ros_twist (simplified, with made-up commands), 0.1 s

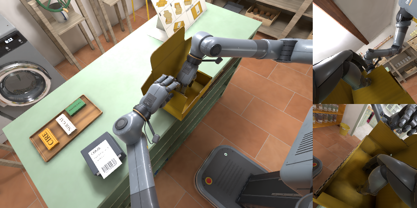R 519 -40 19, 0 0 -100, 2 100 0, 50, tips 17 14 124, 27 80 125, 6 80 125, -16 80 121. L 508 78 158, 1 -82 -58, -1 58 -82, 30, tips 17 -24 123, 26 -71 124, 6 -71 124, -15 -71 121. Base. Camera 311 339 646, 37 -32 -87, -75 -65 -8

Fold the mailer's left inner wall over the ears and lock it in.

right_twist: {linear: {x: 0.000, y: 0.000, z: 0.000}, angular: {x: 0.00, y: 0.00, z: 0.00}}
right_gripper: {position: 0.050}
right_thumb: {thumb_x: 0.000, thumb_y: 0.000, thumb_z: 0.000}
right_index: {index_x: 0.000, index_y: 0.000, index_z: 0.000}
right_middle: {middle_x: 0.000, middle_y: 0.000, middle_z: 0.000}
right_ring: {ring_x: 0.000, ring_y: 0.000, ring_z: 0.000}
left_twist: {linear: {x: 0.000, y: -0.071, z: -0.069}, angular: {x: 0.00, y: 0.00, z: 0.00}}
left_gripper: {position: 0.031}
left_thumb: {thumb_x: 0.003, thumb_y: 0.012, thumb_z: 0.010}
left_index: {index_x: 0.000, index_y: 0.000, index_z: 0.000}
left_middle: {middle_x: 0.000, middle_y: 0.000, middle_z: 0.000}
left_ring: {ring_x: 0.000, ring_y: 0.000, ring_z: 0.000}
cmd_vel: {linear: {x: 0.000, y: 0.000}, angular: {z: 0.00}}
